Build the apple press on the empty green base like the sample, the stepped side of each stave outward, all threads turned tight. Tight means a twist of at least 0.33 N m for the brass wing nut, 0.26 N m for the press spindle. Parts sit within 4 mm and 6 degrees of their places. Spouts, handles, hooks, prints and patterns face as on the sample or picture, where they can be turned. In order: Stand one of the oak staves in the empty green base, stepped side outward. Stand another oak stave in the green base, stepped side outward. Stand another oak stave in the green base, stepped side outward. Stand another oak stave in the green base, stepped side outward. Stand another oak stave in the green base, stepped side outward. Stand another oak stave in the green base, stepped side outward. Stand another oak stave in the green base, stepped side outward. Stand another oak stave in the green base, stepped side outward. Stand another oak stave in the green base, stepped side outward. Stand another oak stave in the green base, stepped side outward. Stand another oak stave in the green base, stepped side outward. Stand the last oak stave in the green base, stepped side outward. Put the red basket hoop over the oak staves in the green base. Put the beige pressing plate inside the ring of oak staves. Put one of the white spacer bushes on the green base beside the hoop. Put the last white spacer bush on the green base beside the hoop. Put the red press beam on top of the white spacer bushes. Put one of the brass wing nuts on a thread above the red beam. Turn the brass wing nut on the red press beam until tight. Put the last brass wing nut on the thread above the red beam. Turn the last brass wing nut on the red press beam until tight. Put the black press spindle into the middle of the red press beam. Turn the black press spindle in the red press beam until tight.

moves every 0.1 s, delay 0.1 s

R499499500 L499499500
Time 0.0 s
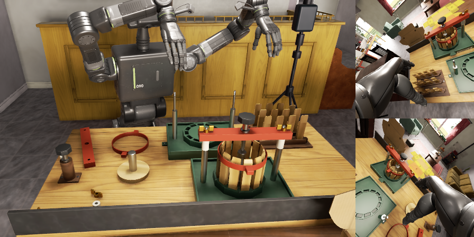C528 R501573497500600500536500407096t515488623i521606624m504606625r487607622l472604602e416546506 L591573542500600500464500593096t515512623i521394624m504394625r487393622l472396602e581566630

R498497501 L498497501
R498492502e502496500 L498491502e498492503
R498484502e502491500 L498484502e496482506
R498478502499500499500e502485501 L498478502499500499500e495474507
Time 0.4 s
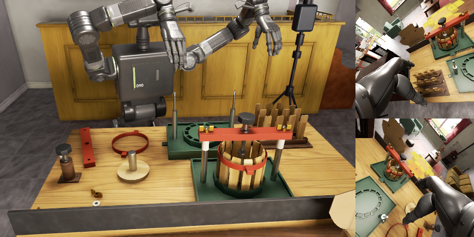C528 R501570497500600500536500407096t515488623i521606624m504606625r487607622l472604602e417545506 L591571542499600500464500593096t515512623i521394624m504394625r487393622l472396602e580565630

R498475502e502481503 L498475502e494470506
R498471501e503479505 L498470501e493467504
R499474500e503480505 L498473500e495470502
R499478499e502481504 L499477499e497474502
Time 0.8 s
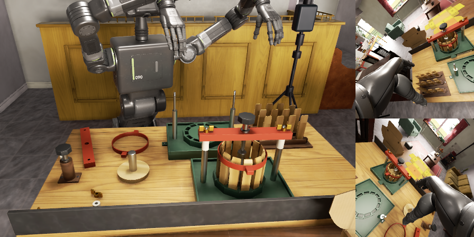C528 R501559498500600499536499407096t515488623i521606624m504606625r487607622l472604602e417538507 L590560543500600499464501593096t515512623i521394624m504394625r487393622l472396602e578552633

R499480499e501481503 L500479499e497476503
R499480499e501481503 L499480499e497476503
R499479500e501481503 L498479500e497476502
R498480500e501482503 L498480500e498477502
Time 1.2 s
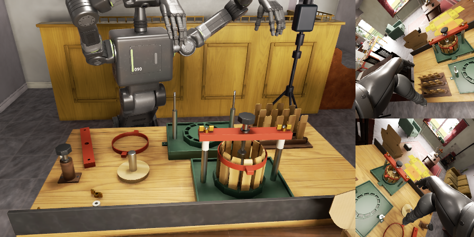C528 R501551498500600499536499407096t515488623i521606624m504606625r487607622l472604602e417530508 L591551542500600499464501593096t515512623i521394624m504394625r487393622l472396602e576541634

R498481499e501481502 L499480499e499478502
R499479499e502480502 L499478499e499476501
R499479499e502480502 L499478499e499476501
R499478499e502480502 L499477499e498475501
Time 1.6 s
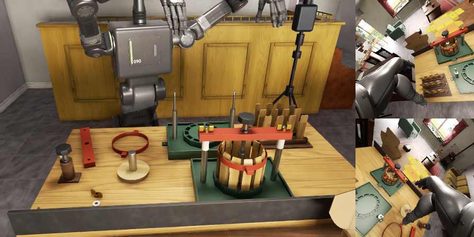C528 R501542498500600499536499407096t515488623i521606624m504606625r487607622l472604602e417522509 L591543542500600499464501593096t515512623i521394624m504394625r487393622l472396602e575531634

R499479499e502480502 L499479499e499477500
R499480499501500500500e502480501 L499479499500500500500e499478500
R499480499e502481501 L499480499e500478500
R499481499e502482500 L499480499e500478500
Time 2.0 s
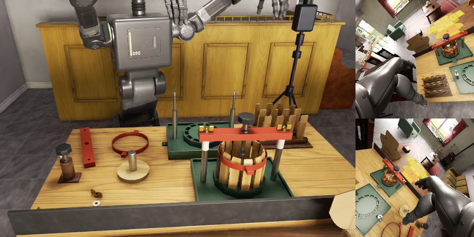C528 R501534497500600500536500407096t515488623i521606624m504606625r487607622l472604602e417514510 L591534542500600499464500593096t515512623i521394624m504394625r487393622l472396602e574521634

R499484500e501483498 L499484499501500500500e501481501
R499491500e501490498 L499491500e502489501
Re502497499 Le501497501
hold
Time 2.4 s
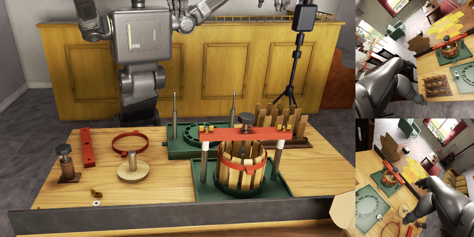C528 R501529497500600500536500407096t515488623i521606624m504606625r487607622l472604602e418507509 L591530542500600500464500593096t515512623i521394624m504394625r487393622l472396602e575513635

hold
R498498501
hold
hold
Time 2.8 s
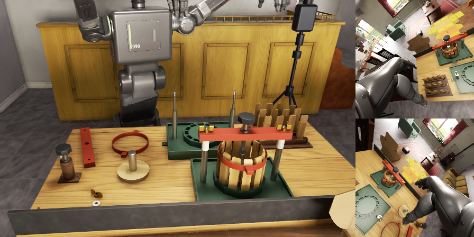C528 R501529497500600500536500407096t515488623i521606624m504606625r487607622l472604602e418508509 L591530542500600500464500593096t515512623i521394624m504394625r487393622l472396602e574513635

B498505494
B495516484
B492528472
B490538462
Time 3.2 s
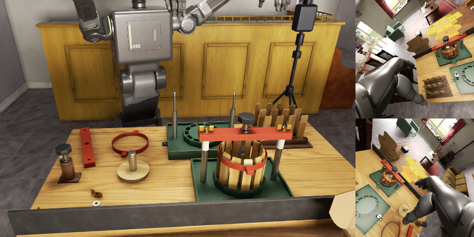C528 R500529497501600501533500406096t515488623i521606624m504606625r487607622l472604602e418508512 L591529539500600501467499594096t515512623i521394624m504394625r487393622l472396602e578514634

B488545455
B486551451
B486550450
B488547452
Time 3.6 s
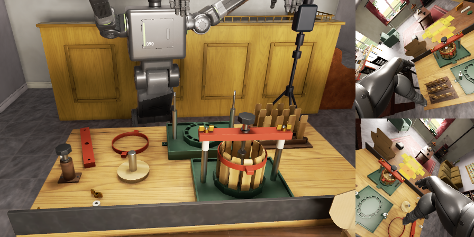C528 R505529505500600500520500402096t515488623i521606624m504606625r487607622l472604602e424508528 L601530534500600500480500598096t515512623i521394624m504394625r487393622l472396602e597514629

B489542458
B491533467
B494522477
B497510489
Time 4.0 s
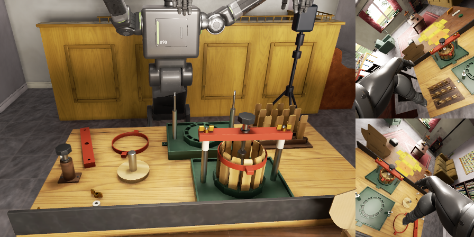C528 R509529510500600500509500400096t515488623i521606624m504606625r487607622l472604602e430508544 L607530528500600500491500600096t515512623i521394624m504394625r487393622l472396602e615513622

hold
hold
hold
hold
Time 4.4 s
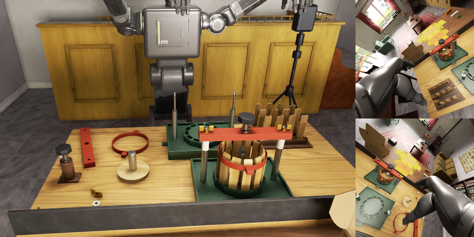C528 R507529510501600500508500400096t515488623i521606624m504606625r487607622l472604602e430508546 L605529526500600500492500600096t515512623i521394624m504394625r487393622l472396602e618513620

hold
hold
hold
hold
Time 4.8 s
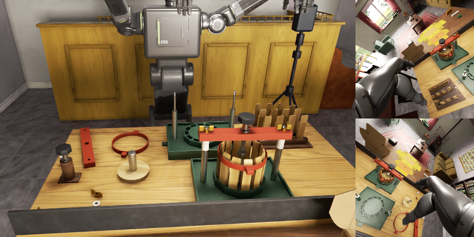C528 R509529510500600500508500400096t515488623i521606624m504606625r487607622l472604602e432508546 L608530527499600500492500600096t515512623i521394624m504394625r487393622l472396602e618514620

L495498500
hold
R496504500503501497500t500504501i500496501m500496500r500496500l500497502 L500499501
R488516498510504490500t500510501i500490501m500490500r500490500l500493504 L501499501
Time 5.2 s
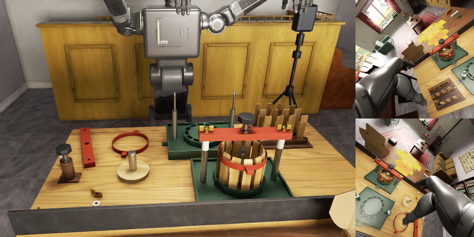C528 R507529510501600500508500400096t515488623i521605624m504606625r487607622l472604602e431508546 L606529527500600500492500600096t515512623i521394624m504394625r487393622l472396602e618513620

R479529497519507481500t500511501i500488501m500488500r500488500l500491504
R473537499526510474500t500513500i500488500m500488500r500488500l501491504
R471538502530514471500t500512500i500489500m500488500r500488500l501492503
R473535506534517469500t500512500i500489500m500488500r500488500l500491502
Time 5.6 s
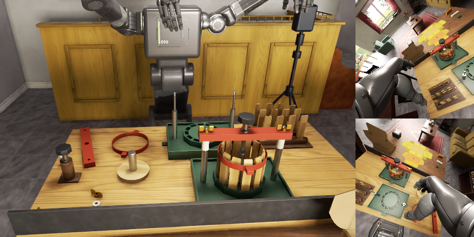C528 R501541511530592527500528404073t515503624i521590626m504592625r488592622l472594607e418520541 L607529527500600500492500600096t515512623i521394624m504394625r487393622l472396602e618513620

R477529510535518469500t500513500i500489500m500488500r500488500l500488501
R480521512534519471500t500512500i500489500m500488500r500488500l500487500
R481513512533519473500t500510500i500488500m500488500r500488500l500488500
R481506509534520473500t500508500i500494500m500495500r500495500l500495500e459537522
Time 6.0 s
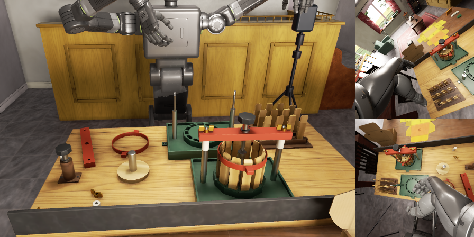C528 R493551515572550548499570429043t515518624i521576626m504576625r488576622l473578609e397542541 L607529526500600500492500600096t515512623i521394624m504394625r487393622l472396602e618514620

R479501506534520474500t500502500i500495500m500495500r500496500l500496500
R478497502533520475500t500503500
R476493498533521475500t500505499i500495499m500497499
R473491492535523475500t500501500i500499500m500499500l500499500
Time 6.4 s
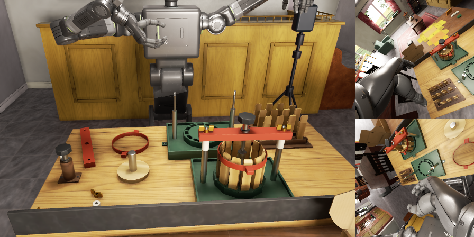C528 R486549516594497534515594469031t515523624i521569626m504570625r488570622l472573609e381556551 L607529527500600500492500600096t515512623i521394624m504394625r487393622l472396602e618514620

R471489488535523475500t499500500i500501500
R469489485533522475500t500499500
R466490482533522476500
R462491479533522476500
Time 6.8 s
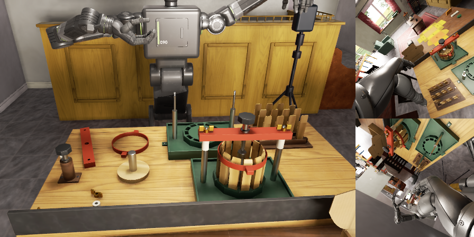C528 R474543509589456490545589506030t515525624i521569625m504569625r488570622l472572609e370564565 L607529527500600500492500600096t515512623i521394624m504394625r487393622l472396602e618514620

R458493476533523475500
R454496473533524475500
R451498473532524475500
R448502473532524475500
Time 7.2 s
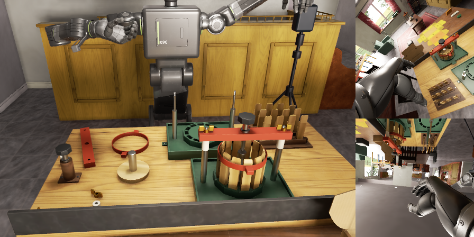C528 R455541496559446440577560522030t515525624i521569625m504569625r488570622l472572609e362565580 L607529527500600500492500600096t515512623i521394624m504394625r487393622l472396602e618514620

R445506474532525474500
R445509477530524474500
R448511481527523476500
R450514484526523477500
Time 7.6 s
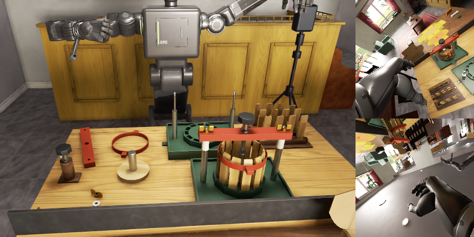C528 R431545485515468406598519509030t515525624i521569625m504569625r488570622l472572609e358562591 L607529527500600500492500600096t515512623i521394624m504394625r487393622l472396602e618514620

R450515486526523476500
R449519490527524475500
R449522494529525474500
R453525500530526473500
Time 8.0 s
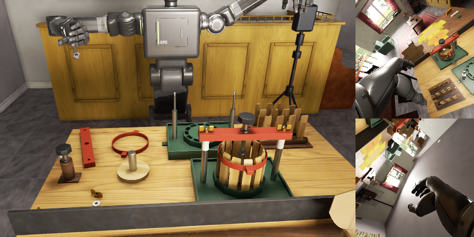C528 R408554480477508403596487476030t515525624i521569625m504569625r488570622l472572609e356558598 L607529527500600500492500600096t515512623i521394624m504394625r487393622l472396602e618514620

R457526505529527472500
R464526511530526471500
R471524517530525471500
R482522523531523471500
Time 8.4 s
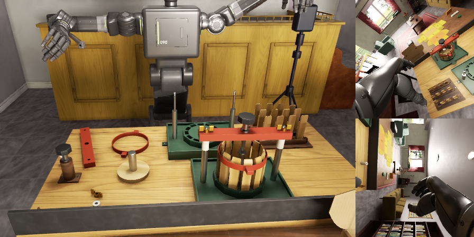C528 R390566484459559430570471435030t515525624i521569625m504569625r488570622l472572609e356556600 L606529527500600500492500600096t515512623i521394624m504394625r487393622l472396602e618514620

R491519527532520471500
R501514532533516471500
R508509536532513471500
R512501533527508476500
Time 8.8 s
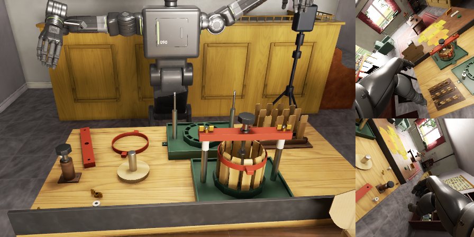C528 R388575498479595476539485409030t515524624i521569625m504569625r488570622l472572609e356557598 L606529527500600500492500600096t515512623i521394624m504394625r487393622l472396602e618514620

R511497525520503482500
R506497514511501490500
hold
hold
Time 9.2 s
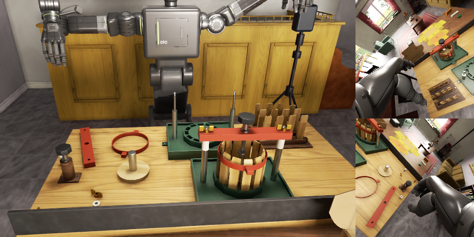C528 R392575508500600500532500405030t515524624i521569625m504569625r488570622l472572609e357557596 L606529527500600500492500600096t515512623i521394624m504394625r487393622l472396602e618514620

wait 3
L501500500
L506503501
L513509502
L521516504500501500500
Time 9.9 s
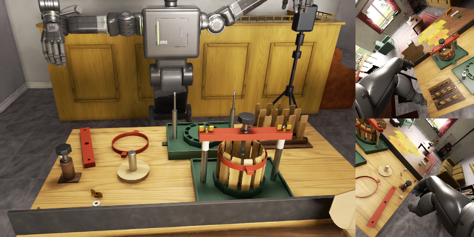C528 R392575507500600500532500405030t515524624i521569625m504569625r488570622l472572609e357557596 L607530527500600500492500600096t515512623i521394624m504394625r487393622l472396602e618514620

L528524505
L533531506499502500500
L534538505499503500500e519546503
R501499500 L532545504500504500500e518553500
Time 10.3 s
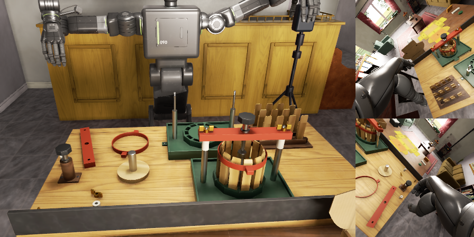C528 R392575507500600500532500405030t515524624i521569625m504569625r488570622l472572609e357557596 L618539529500600500494500600096t515512623i521394624m504394625r487393622l472396602e624525623

L527551502501504500500
R500500499 L521554499501505500500
L514556496501507500500
L507556494501508500500
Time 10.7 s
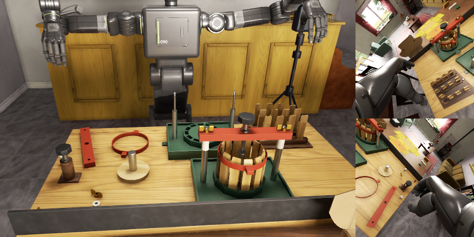C528 R392575508500600500532500405030t515524624i521569625m504569625r488570622l472572609e357556596 L629559530499600500500500600096t515512623i521394624m504394625r487393622l472396602e630548622

L500552492500508499500e498553489
L495546490500507499500e495550487
L491539489500507499500e493542486
L490532490500506500500e493531488
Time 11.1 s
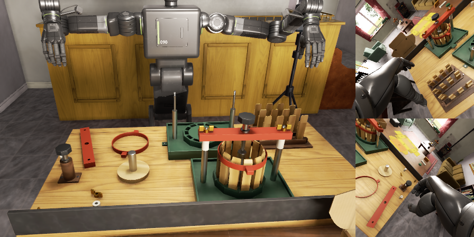C528 R392575507500600500532500405030t515524624i521569625m504569625r488570622l472572609e357557596 L630581527500600500511500599096t515512623i521394624m504394625r487393622l472396602e630570618

L491524492500505500500e493525491
L494514495500504500500e495516493
L496506497
hold
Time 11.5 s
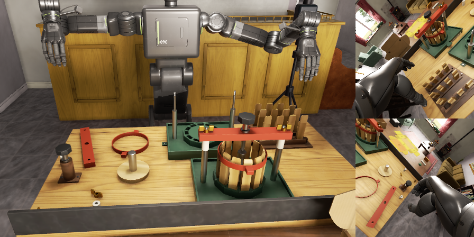C528 R392575507500600500532500405030t515524624i521569625m504569625r488570622l472572609e357556596 L627592524500600500519500598096t515512623i521394624m504394625r487393622l472396602e627581614

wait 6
L500499500
Li501500500r500508501l500501501
Li502500500m501500500r500538496l502520507
Lm502500500r502563471l505552498
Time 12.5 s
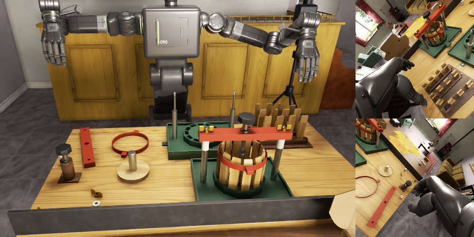C528 R392575507500600500532500405030t515524624i521569625m504569625r488570622l472572609e357556596 L627593524500600500519500598096t515512623i521394624m504394625r487395622l472396602e627581614

Li502500500r502552451l507562471
Lr502525452l505540452
Lr501504474l502512464
Ll500499483
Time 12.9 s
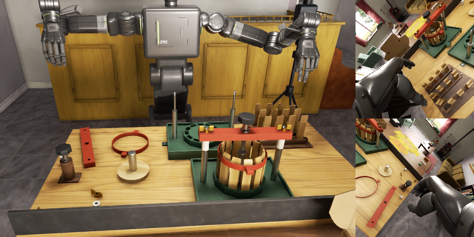C528 R392575507500600500532500405030t515524624i521569625m504569625r488570622l472572609e357556596 L627592524500600500519500598096t515512623i524395624m506394625r489460576l479462577e627581614

hold
L499499500t500495501i500509501m500506500r500500498l500500497
L497498499500499500500t500489501i500514501m500511500
L492503496500497501500t500489501i500513500m500512500r500500499
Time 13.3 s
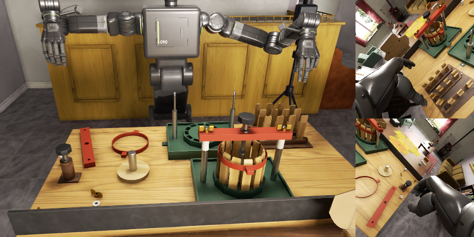C528 R392575507500600500532500405030t515524624i521569625m504569625r488570622l472572609e357556596 L627592524500600500519500598096t515511623i524397625m506395625r490460567l478461560e627581614

L484515492500496503500t500487500i500511500m500512500
L476529488501494506500t500488500i500512500m500512500
L469540485501492507500t500487500i500512500m500512500
L464545483501490508500t500488500i500512500m500512500
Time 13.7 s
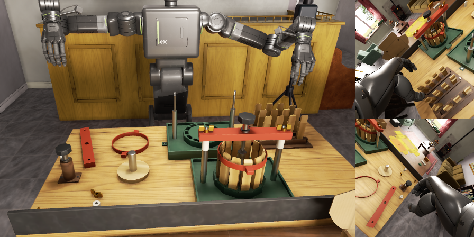C528 R392575507500600500532500405030t515524624i521569625m504569625r488570622l472572609e357556596 L620598521495600501514500599066t515495624i524415625m506412625r490460566l478461560e626585613

L462548483500490508500t500489500i500512500m500512500
L464545483500490507500t500490500i500512500m500512500
L467542485500491507500t500491500i500505500m500512500
L474535489499493505500t500490500i500505500m500505500
